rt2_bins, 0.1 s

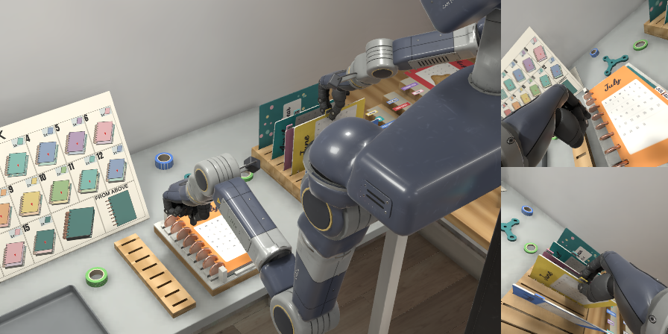R 604 -250 975, 3 0 -100, 100 -1 3, 0, tips 14 41 123, 23 52 125, 5 53 124, -10 40 61, -21 40 55. L 537 177 907, 0 0 -100, -100 1 0, 0, tips 21 -44 80, 18 -47 124, 6 -44 75, -10 -40 66, -22 -38 60. Base. Camera -526 851 2049, 62 -48 -62, -59 -81 3

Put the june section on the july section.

0 128 130 147 128 128 128 255 128 128 128 128 128 128 128 128 128 128 128 128 128 128 128 128 128 128 128 128 128 255 128 128 128 128 128 128 128 128 128 128 128 128 128 128 128 128 128 128
